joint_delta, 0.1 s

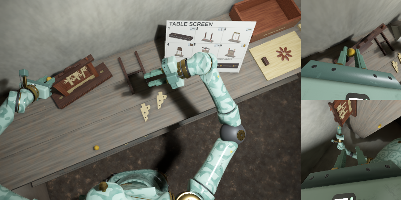R joints 94 45 -55 78 -74 96 45, 546 -155 388, -4 91 -40, -58 -35 -74, 30. L joints 127 56 -116 98 -108 50 13, 640 281 259, 66 -24 -71, -35 -94 -1, 24. Torso joints 287. Base. Camera 243 -131 1212, 26 -2 -96, -10 -99 0

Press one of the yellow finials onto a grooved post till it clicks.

L494500499501495494506476 B500500500
